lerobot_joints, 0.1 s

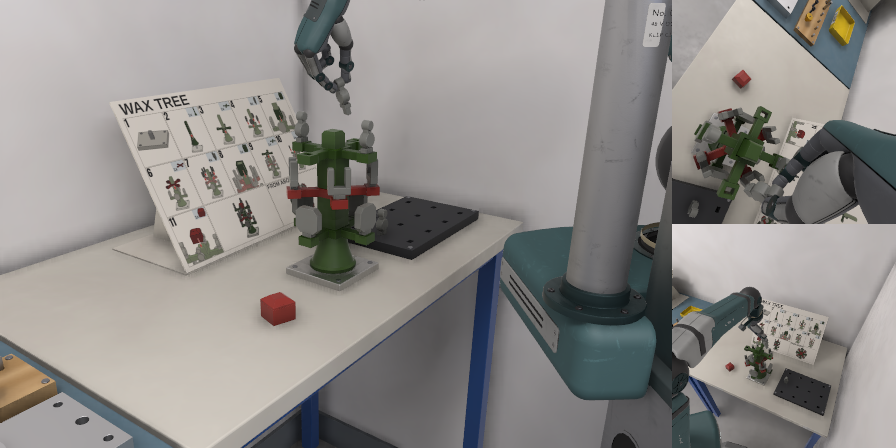R joints -52 14 89 61 -70, 397 389 1105, 46 -33 -82, -33 80 -50, 2, tips 15 34 125, 16 58 125, 7 44 66. Torso joints 580. Base. Camera -572 439 1220, 94 -5 -34, -5 -100 1
{"j1.pos": -52.1, "j2.pos": 14.4, "j3.pos": 88.8, "j4.pos": 60.8, "j5.pos": -70.0, "grip.pos": 3, "thumb_x.pos": 15.1, "thumb_y.pos": 33.6, "thumb_z.pos": 124.6, "index_x.pos": 16.0, "index_y.pos": 58.3, "index_z.pos": 125.4, "middle_x.pos": 6.5, "middle_y.pos": 43.7, "middle_z.pos": 66.3, "t1.pos": 580.3, "forward.pos": 0.0, "left.pos": 0.0, "turn_left.pos": 0.0}

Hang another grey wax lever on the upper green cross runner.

{"j1.pos": -60.4, "j2.pos": 15.0, "j3.pos": 88.0, "j4.pos": 63.2, "j5.pos": -78.0, "grip.pos": 0, "thumb_x.pos": 16.2, "thumb_y.pos": 39.3, "thumb_z.pos": 123.2, "index_x.pos": 16.8, "index_y.pos": 52.6, "index_z.pos": 123.6, "middle_x.pos": 6.5, "middle_y.pos": 43.7, "middle_z.pos": 66.1, "t1.pos": 580.4, "forward.pos": 0.0, "left.pos": 0.0, "turn_left.pos": 0.0}
